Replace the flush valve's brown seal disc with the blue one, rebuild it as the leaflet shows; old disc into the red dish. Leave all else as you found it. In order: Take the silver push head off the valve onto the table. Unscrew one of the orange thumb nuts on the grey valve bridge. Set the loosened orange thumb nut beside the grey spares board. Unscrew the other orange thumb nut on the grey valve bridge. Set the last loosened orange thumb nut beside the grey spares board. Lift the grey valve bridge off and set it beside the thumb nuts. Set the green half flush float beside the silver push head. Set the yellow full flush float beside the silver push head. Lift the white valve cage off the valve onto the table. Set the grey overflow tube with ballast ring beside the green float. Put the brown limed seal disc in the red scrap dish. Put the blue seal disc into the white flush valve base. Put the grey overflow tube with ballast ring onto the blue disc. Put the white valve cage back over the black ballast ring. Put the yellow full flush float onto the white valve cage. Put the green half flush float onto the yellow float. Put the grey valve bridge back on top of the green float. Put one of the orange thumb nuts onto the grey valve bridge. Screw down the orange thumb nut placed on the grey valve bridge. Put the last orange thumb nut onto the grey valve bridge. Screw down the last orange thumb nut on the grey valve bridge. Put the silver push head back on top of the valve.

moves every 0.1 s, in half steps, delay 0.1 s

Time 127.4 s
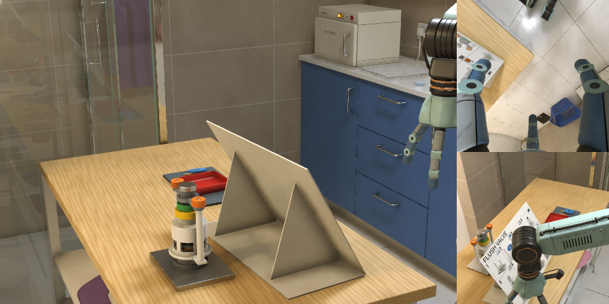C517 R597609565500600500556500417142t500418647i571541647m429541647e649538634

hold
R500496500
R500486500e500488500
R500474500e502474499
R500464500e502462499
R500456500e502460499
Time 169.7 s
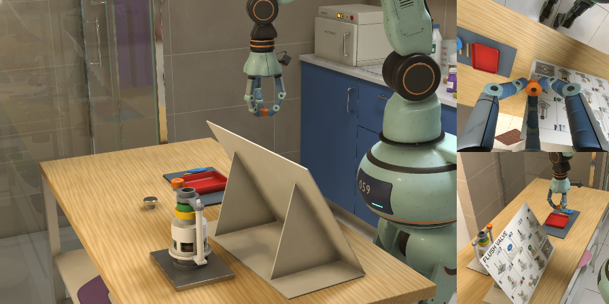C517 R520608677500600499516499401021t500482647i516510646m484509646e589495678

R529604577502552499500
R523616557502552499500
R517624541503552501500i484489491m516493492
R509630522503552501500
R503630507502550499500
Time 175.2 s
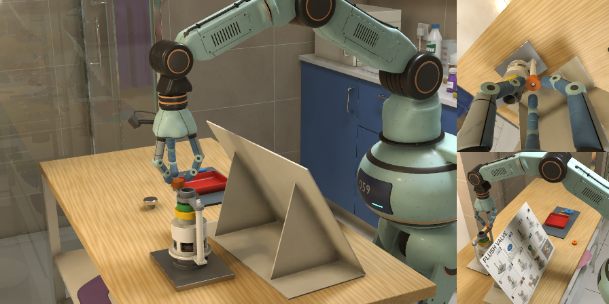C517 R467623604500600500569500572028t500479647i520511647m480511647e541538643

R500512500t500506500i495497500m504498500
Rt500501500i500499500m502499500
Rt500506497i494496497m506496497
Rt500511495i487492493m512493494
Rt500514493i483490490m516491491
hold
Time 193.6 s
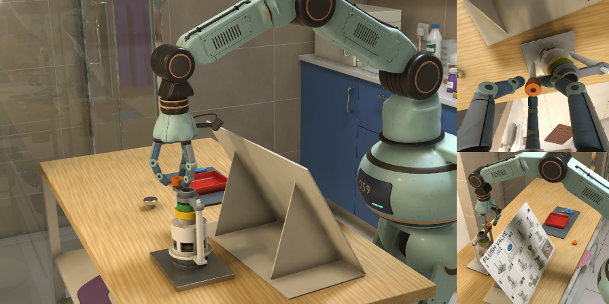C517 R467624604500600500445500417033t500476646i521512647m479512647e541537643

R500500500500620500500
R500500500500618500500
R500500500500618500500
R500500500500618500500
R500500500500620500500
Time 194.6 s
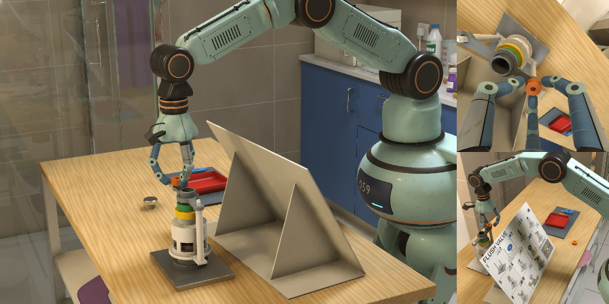C517 R467624604500600500469500595033t500476646i521512647m479512647e541538643

R500498500500620500500
R500500500500610500500
R500500500500568500500
R500500500500524500500
hold
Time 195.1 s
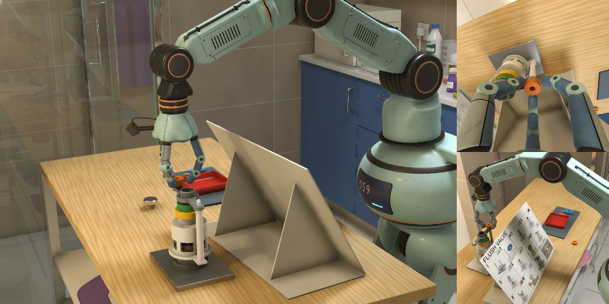C517 R467623604500600500543500590033t500476646i521512647m479512647e541538643

hold
R500500500500498500500t500504500i496497500m505497500
R500500500500496500500
Rt500504500i495497500m505497500
R500500500500496500500t500499500i495498500m505497500
Rt500499500i499500500m505497500
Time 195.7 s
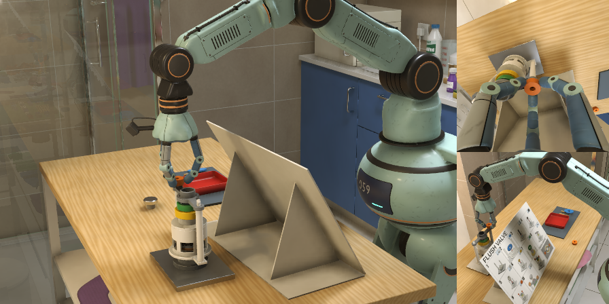C517 R467623604500600500541500591025t500479647i518510647m483510647e541538643

R500500500500490500500t500504498i495497497m505497497
R500500500500448500500t500510497i489494494m510494494
R500500500500404500500t500511496i487493493m512494493
R500500500500386500500m513494493
R502498499500384500500t500511495i486491493m515493492
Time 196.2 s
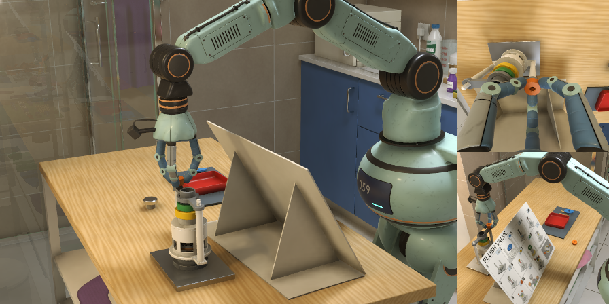C517 R467623604500600500493500600022t500480646i516510646m484508647e541538643

R502498499500382500500t500512495i485490492m516492491
R500498500498380501500i483490491m517491491
R500498500498380501500t500512495
R502498499500382500500
R502498499500380500500
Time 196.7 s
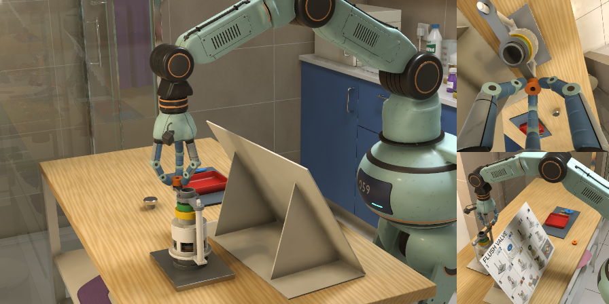C517 R467623604500600500407500538021t500481646i516510646m485509647e541537643

R501498502500382500500
R501496502500384500500
R503496501500382500500
R503496501500380500500
R502496499500380500500
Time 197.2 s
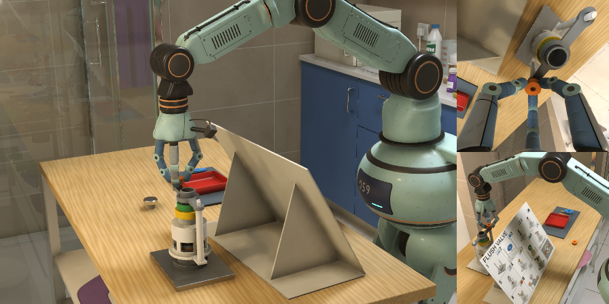C517 R467623604500600500425500434022t500481646i516510646m484509647e541537643

R500496500500380500500
R501496502500380500500
R501498502500380500500
R500500500500380500500
R500500500500382500500
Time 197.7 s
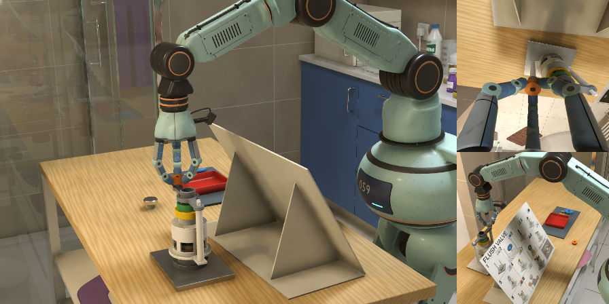C517 R467622604500600500527500404021t500481646i516510646m484509647e541537643

R502500499500380500500
R502500499500382500500i483492491m518491490
R500498500500382500500
R500498500500380500500
R500500500500390500500
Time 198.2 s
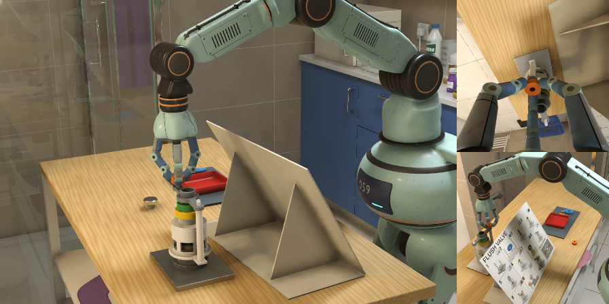C517 R467622604500600500599500483021t500481646i516510646m484509647e541537643

R500500500500432500500
R500500500498476501500
Rt500510496i486493493m515493492
R501498502500500500500t500508497i488494495m512495494
Rm513494493
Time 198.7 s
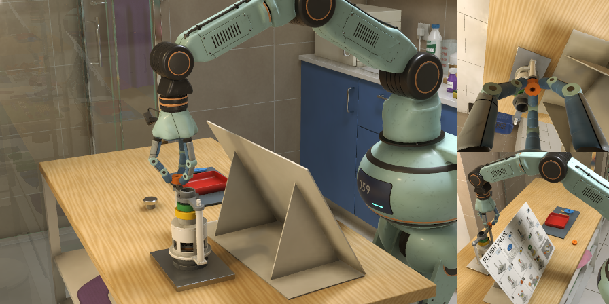C517 R467622604500600499597500524022t500481646i516510646m484509647e541537643

R500496500500502500500t500508496i488495494
R500470500500516500500
R502440504500530500500
R511408517500536500500
R521388535500536500500
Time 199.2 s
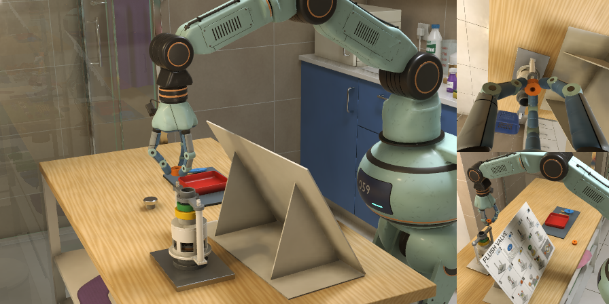C517 R468613605500600500600500510022t500481646i516510647m484510647e544532645

R536392561500536500500t500509496i487494494m514494493
R551412587502536499500t500510496i485493493m516493492
R561438607502536499500t500511495i484492492m517492491
R564464614501536497500t500512495i483492491m518491490
R566486620501536497500
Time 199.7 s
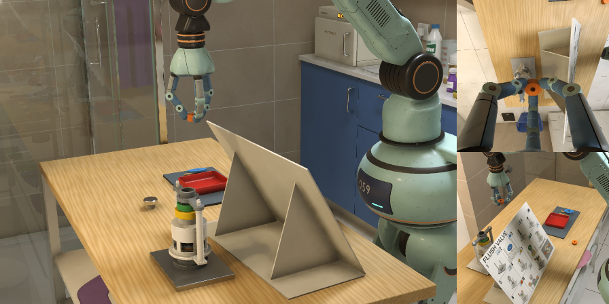C517 R480590626499600499597501476022t500481646i516510646m484510647e561510660

R564502625502536499500
R560516625502536499500m517492491
R556526626501536497500
R549538625501536497500
R544548624502536499500
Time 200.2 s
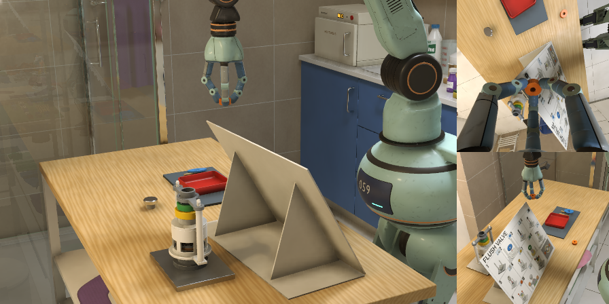C517 R496592656499600499585500447021t500482646i516511646m485510647e576500672

R542556623502538499500
R537562621502538499500
R531570617504536498500
R529580613504536498500
R524588607502536499500
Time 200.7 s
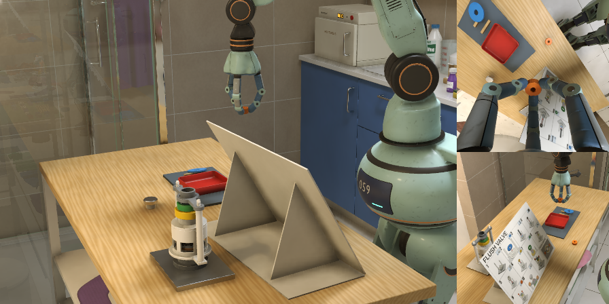C517 R507610691500600499559499419021t500482646i516511646m485510647e577499682

R522594601502536499500
R518602592503536501500
R517612584503536501500i482492491
R515622569503536501500
R511626554503536501500
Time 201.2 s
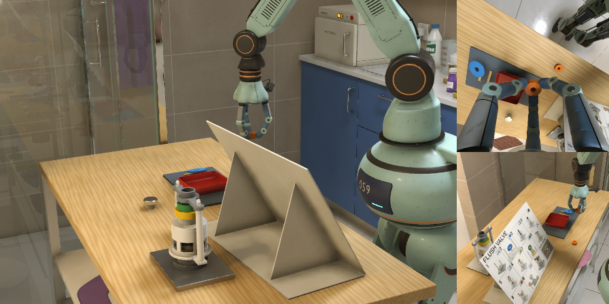C517 R513637716500600499529499404021t500482646i516511646m484510647e560509695

R507620532502538499500
R504606516502538499500
R502578506503536501500
R501554502503532501500
R500526500501520502500
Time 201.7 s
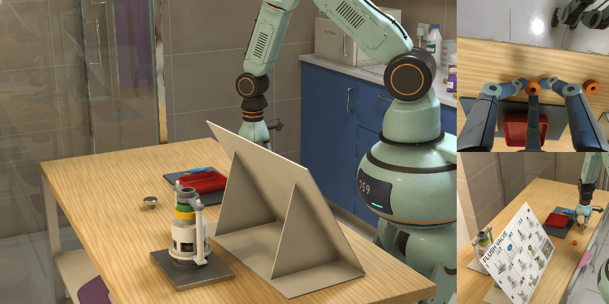C517 R514664722500600500494500400021t500482646i516511646m484510647e545524704

R500510500t499509496i484494492m514493493
Rt499506497i487495494m512495494
Rm513494494
Rt500505498i490496496m511495495
Rt500502500i497499499m504498499
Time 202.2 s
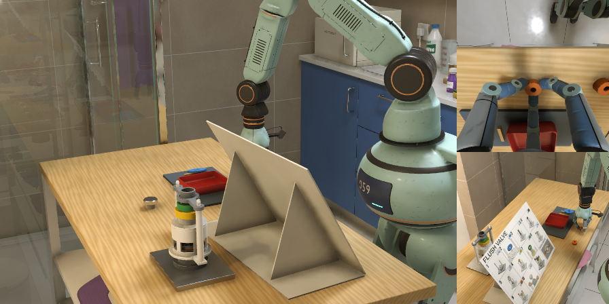C517 R514666723500600500488500401022t500481646i516511646m484510647e545525704

Rt500499500i501500500m499501500
R500502500t500497500i503501500m497502500
Rt500495499i504502499m496503499
Rt500483500i515508499m485508499
R500494500t500484501i515508500m485508500
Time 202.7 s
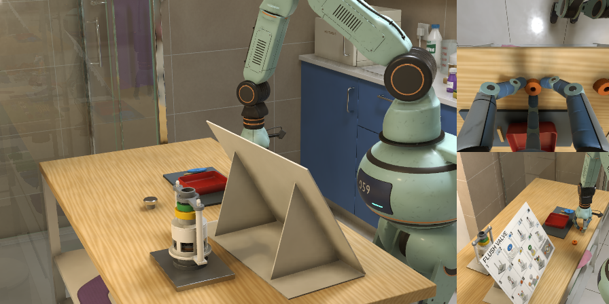C517 R514667723500600500489500401031t500476646i520513646m480513647e544525704

R500472500i512505500
R500442500i505502500
R500408500t500498500
R499382498
R497370493
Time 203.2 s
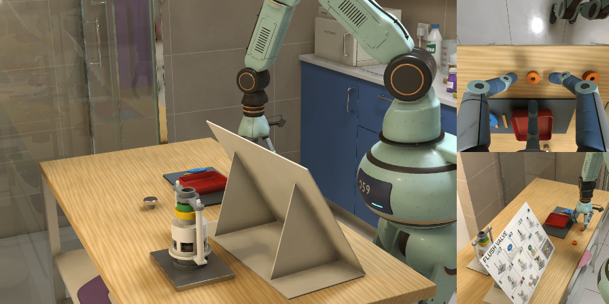C517 R514651722499600500489500401061t500462647i533520646m467520647e556513699

R493368483
R487374464
R481382443
R477394423
R471406408
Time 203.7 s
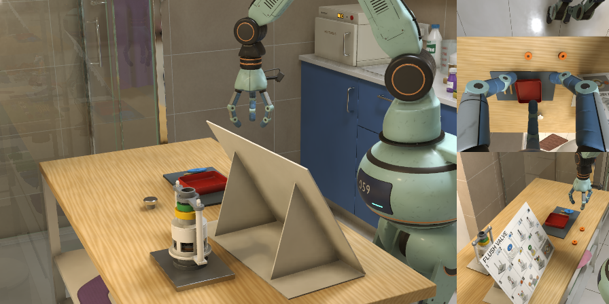C517 R511617713499600501489501401062t500461647i533520646m466520647e576500687

R468420394
R465432387
R463442383
R463452379
R460460371
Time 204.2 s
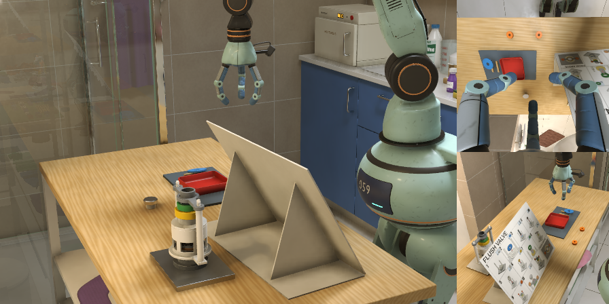C517 R502598684500600501489501401062t500461647i533520646m466520647e580498678

R460468370
R462478371
R461484367
R460492365
R459498368
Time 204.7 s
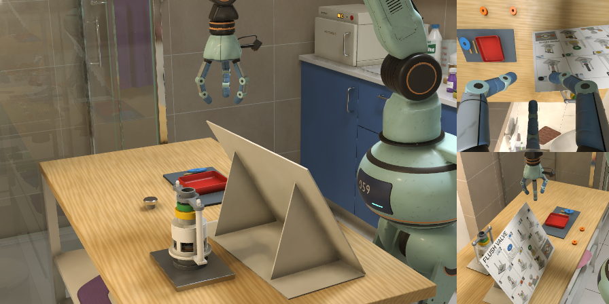C517 R492590649500600501489501401062t500461647i533520646m466520647e570503668

R462508369
R462516369
R462526369
R462540371
R463556377
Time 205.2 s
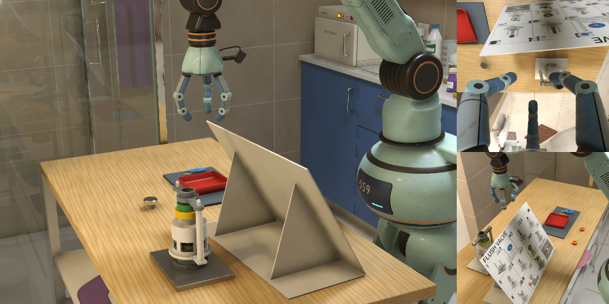C517 R481594614500600501488501401062t500461647i533520646m466520647e555518650

R466570391
R476582415
R482584440
R489572468
R496556484
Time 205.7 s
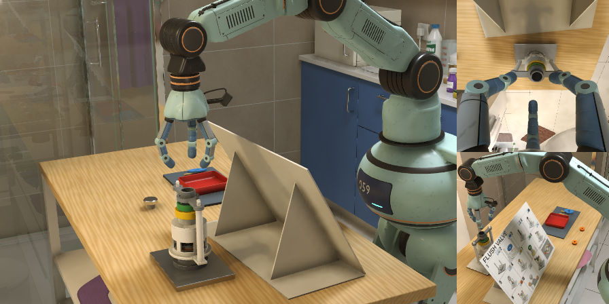C517 R474613591500600501489501401062t500461647i533520646m466520647e545537637

R500532496
hold
R500500500
hold
R500504500t500505500i496497500m505497500
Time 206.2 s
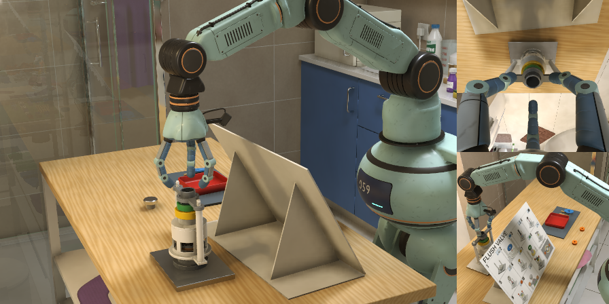C517 R474618590500600500489500401062t500461647i533520646m466520647e544538636

R498522501
R497540499t500505500i496497500m505497500
R497544499t500505500i496498500m505497500
R500536500t500505500i496498500m505497500
R500520500t500505500i496498500m505497500
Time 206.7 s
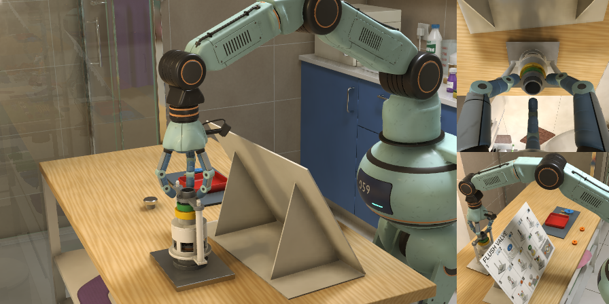C517 R473626589500600500489500401048t500468647i528516646m473516647e543541635

Rt500501500i496498500m500499500
Rt500504499i495497499m506496498
R500502500t500508497i490495496m511493495
Rt500512495i486492494m516491493
Rm515492494
Rt500511496
hold
R500494500
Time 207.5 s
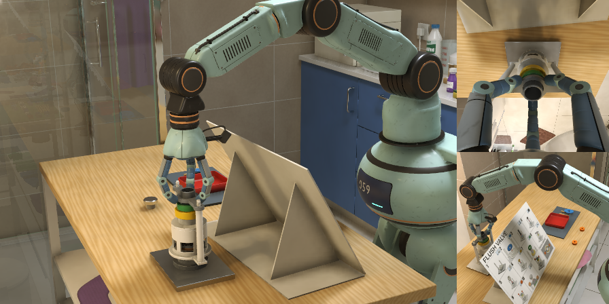C517 R473628590500600500488500401043t500471646i526515646m475515646e543541635

R500472500
R501442502
R506410515
R513390531
R521388556
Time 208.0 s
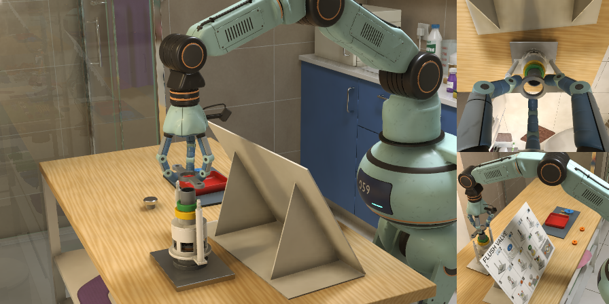C517 R475610593499600500488500401043t500471646i526515646m475515646e547533639

R527400577
R536420598
R543438610
R547458619
R547474626
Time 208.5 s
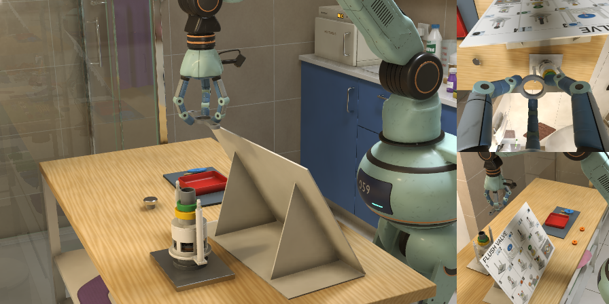C517 R485590619499600499489499401043t500471646i526515646m475515646e562511656

R548490627
R548502627
R548512627
R550522627
R549532625
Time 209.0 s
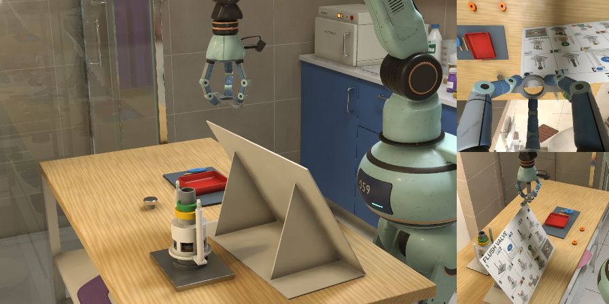C517 R498591653499600499489499401043t500471646i526515646m475515646e578499671

R545540620
R544548618
R545558616502502499500
R542568608
R540576603
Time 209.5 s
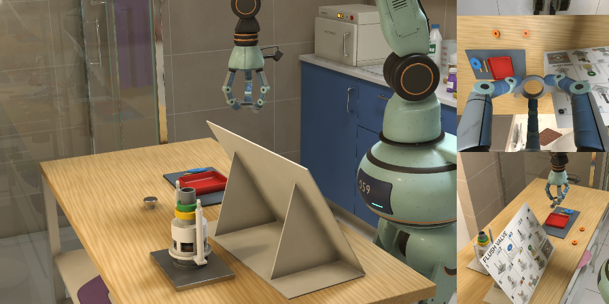C517 R510605684499600499488499401043t500471646i526515646m475515646e584497679

R537588595
R533598586t500510497i486494495
R528610575
R522620560
R515626537
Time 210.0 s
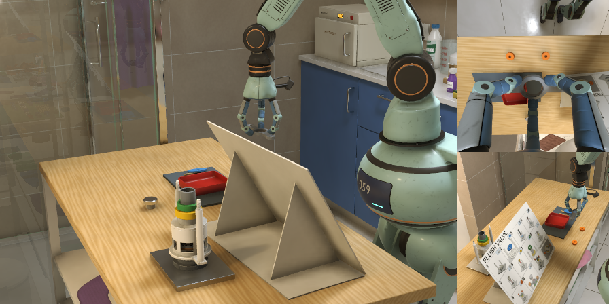C517 R519633705500600499488499401043t500471646i526515646m475515646e570502688

R508628520
R504616509
R503600503
R502576499
R502550499
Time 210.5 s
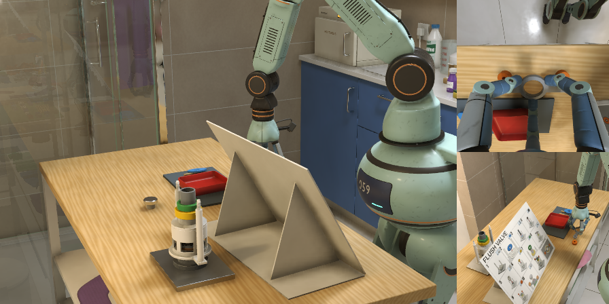C517 R520661708500600500488500401043t500471646i526515646m475515646e549518695

R502526499
hold
hold
R500502500t500508498i490494496m511495496
Rt500503499i496498499m504498499
Rt500499500i501501500m499500500
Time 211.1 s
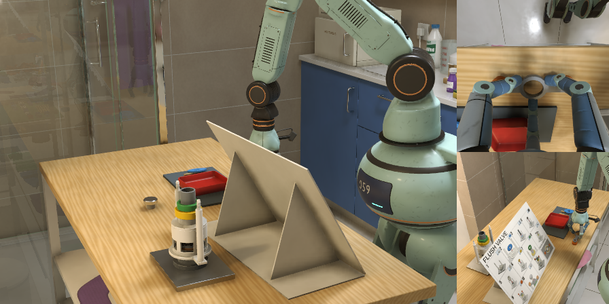C517 R520665708500600500488500401043t500471646i526515646m475515646e547520696

Rt500497500i502502500m497501500
Rt500495500i504503500m496502500
R500496500t500488500i510506500m490506500
R500470500t500491500i507504500m492505500
R500440500m495503500
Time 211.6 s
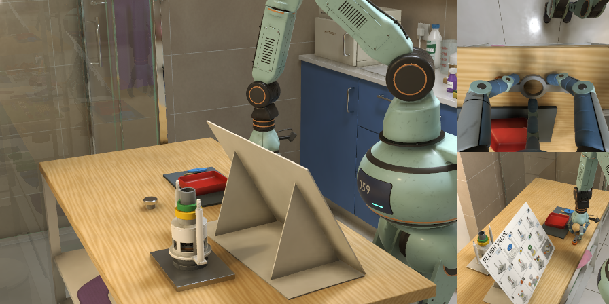C517 R520663708500600500488500401061t500461647i533520646m467519647e549518695

R500406500
R499378498
R497366493
R493366483
R483370464
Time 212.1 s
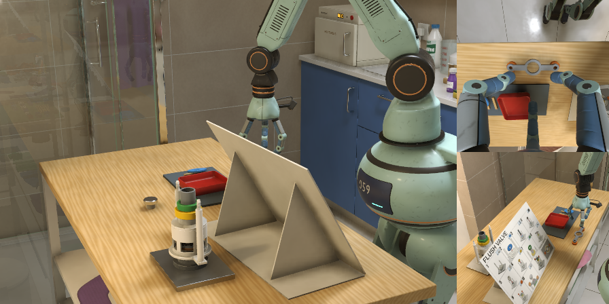C517 R519634707499600500488500401066t500459647i535521646m464521647e572501687

R477380443
R467392420
R461406406
R458418392
R456434388
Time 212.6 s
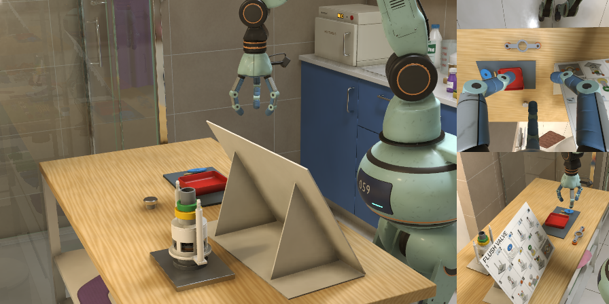C517 R512604688499600501488501401066t500459647i535521646m464521647e586496679

R453446381
R451454375
R450466371
R448476368
R450486367
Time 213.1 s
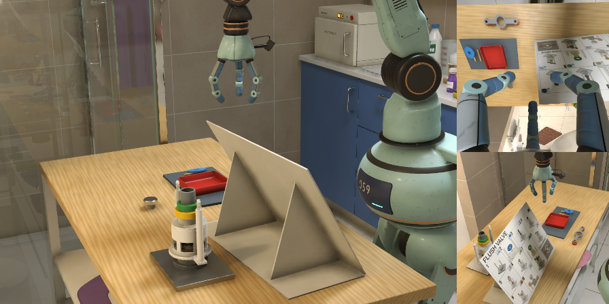C517 R499591655500600501488501401066t500459647i535521646m464521647e577499671

R450494367
R451504369
R450514367
R450526367498498501500
R452540373
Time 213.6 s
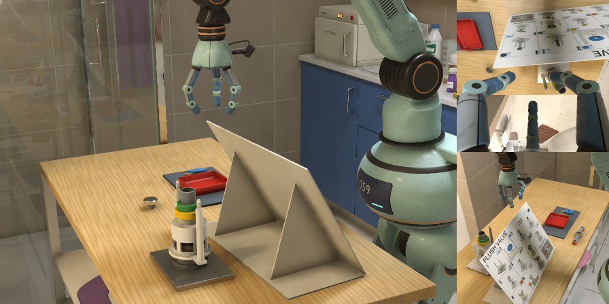C517 R485591620500600501488501401066t500459647i535521646m464521647e560512655

R455558378
R457574390
R467586414
R477592438
R488578466
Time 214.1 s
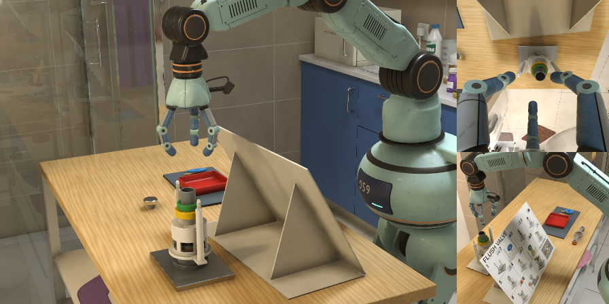C517 R475608593500600501488501401066t500459647i535521646m464521647e546535638

R497558486
R500532496
R499512498
hold
hold
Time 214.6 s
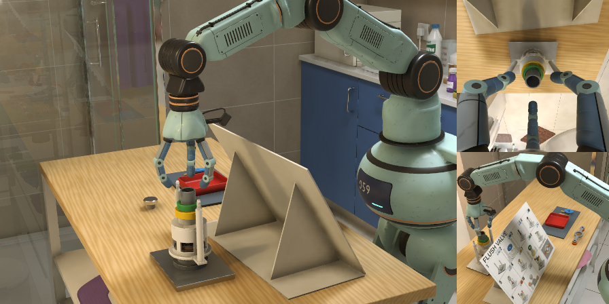C517 R473619590500600500488500401066t500459647i535521646m464521647e544538636

R500518500t500505500i496497500m504497500
R500536500
R500546500t500505500i496497500m505497500
R500546500t500505500i496498500m505498500
R500538500t500505500i496498500m505498500
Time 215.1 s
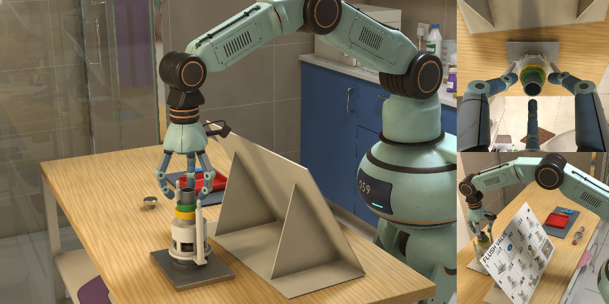C517 R473628590500600500488500401055t500465647i531518646m470517647e543541635

R500526500t500505500i496498500m505498500
Rt500505500i496498500m504497500
R500504500t500505500i496498500m504497500
Rt500501500i499499500m501499500
Rt500504498i494496498m506496497
Rt500509497i489493496m512493495
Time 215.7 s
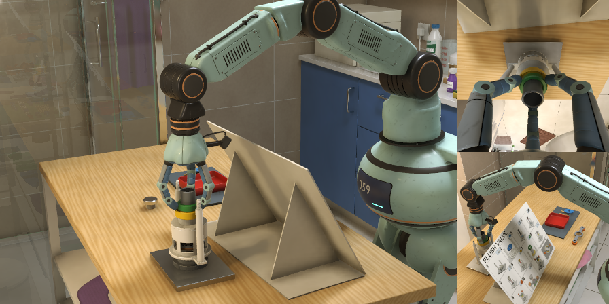C517 R473631590500600500488500401046t500470647i527516647m474515647e542542635

Rt500511496i486492494m515492494
Rm513493495
hold
R500496500m513493495
R500474500
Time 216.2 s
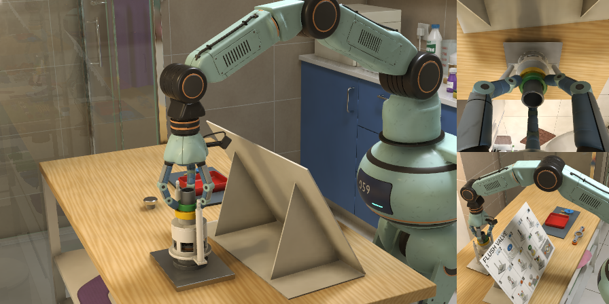C517 R473631590500600500488500401043t500471646i526515646m475514646e543542635

R500448500
R500424500
R498414505
R486430529
R470450560
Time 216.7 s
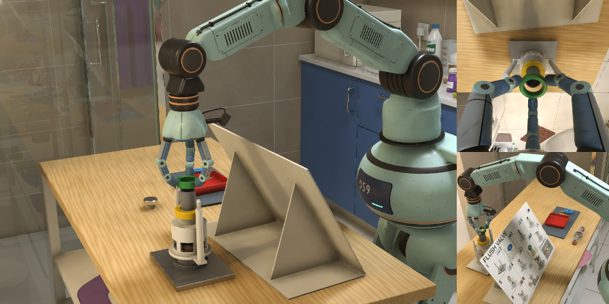C517 R473614591499600500488500401043t500471646i526515646m475514646e545536638

R459468590
R454478610
R457492621
R460502624
R469514625
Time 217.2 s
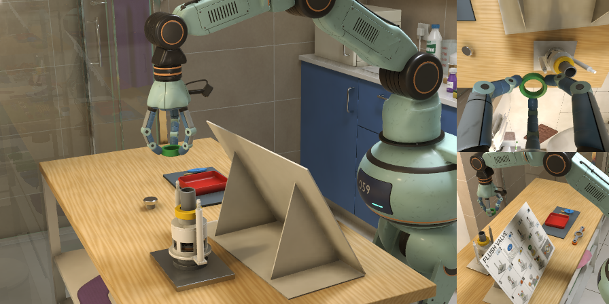C517 R462608618500600500489500401043t500471646i526515646m475514646e541531653

R479524623
R490536623
R498550617
R504566611
R507578597
